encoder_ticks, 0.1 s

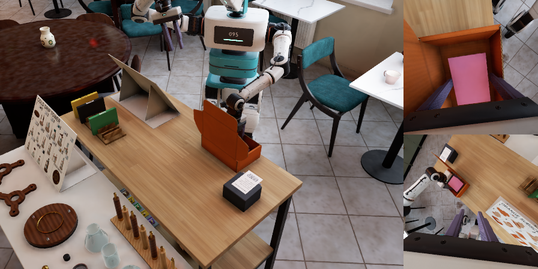R joints 123 52 -79 90 121 -108 55, 426 -228 1241, 12 30 -95, -5 -95 -31, 40. L joints 86 5 -104 46 97 -76 -87, 595 73 835, 0 0 -100, -80 60 0, 112. Torso joints 364. Base. Camera 1836 178 1943, -75 -15 -64, -20 98 1
3446,2635,1153,3071,3423,823,2678,40,3023,2105,864,2568,3155,1178,1060,112,364,0,0,2048

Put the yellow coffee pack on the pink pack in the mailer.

3395,2639,1116,3060,3341,855,2672,43,3099,2143,889,2643,3175,1116,1091,112,364,0,0,2048
